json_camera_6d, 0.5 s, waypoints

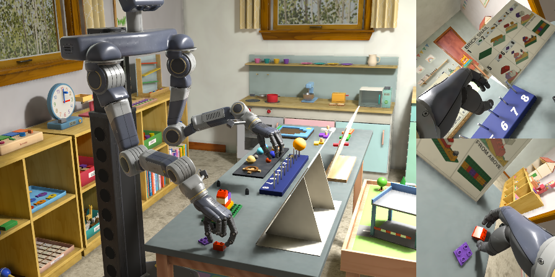R 34 300 1441, 2 98 20, 91 6 -40, 41, tips 15 19 124, 24 75 125, 7 75 125, -10 40 66, -21 39 60. L 254 64 1885, 32 95 -1, -60 21 77, 28, tips 15 -26 125, 23 -68 126, 6 -68 125, -10 -40 66, -22 -40 59. Base. Camera 1444, -3 -96 -27
{"right": {"position": [0.034, 0.300, 1.441], "rotation": [0.406, -0.186, 0.895, 0.914, 0.062, -0.402], "gripper": 0.041, "thumb": [0.015, 0.019, 0.124], "index": [0.024, 0.075, 0.125], "middle": [0.007, 0.075, 0.125], "ring": [-0.010, 0.040, 0.066], "little": [-0.021, 0.039, 0.060]}, "left": {"position": [0.254, 0.064, 1.885], "rotation": [-0.731, 0.236, -0.640, -0.604, 0.212, 0.769], "gripper": 0.028, "thumb": [0.015, -0.026, 0.125], "index": [0.023, -0.068, 0.126], "middle": [0.006, -0.068, 0.125], "ring": [-0.010, -0.040, 0.066], "little": [-0.022, -0.040, 0.059]}, "base": [0.000, 0.000, 0.000]}

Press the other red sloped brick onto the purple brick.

{"right": {"position": [0.034, 0.313, 1.444], "rotation": [0.406, -0.186, 0.895, 0.914, 0.063, -0.401], "gripper": 0.026, "thumb": [0.015, 0.026, 0.124], "index": [0.024, 0.067, 0.126], "middle": [0.007, 0.067, 0.125], "ring": [-0.010, 0.040, 0.066], "little": [-0.021, 0.039, 0.060]}, "left": {"position": [0.254, 0.064, 1.885], "rotation": [-0.731, 0.236, -0.640, -0.604, 0.212, 0.769], "gripper": 0.028, "thumb": [0.015, -0.025, 0.125], "index": [0.023, -0.068, 0.126], "middle": [0.006, -0.068, 0.126], "ring": [-0.010, -0.040, 0.066], "little": [-0.021, -0.040, 0.060]}, "base": [0.000, 0.000, 0.000]}
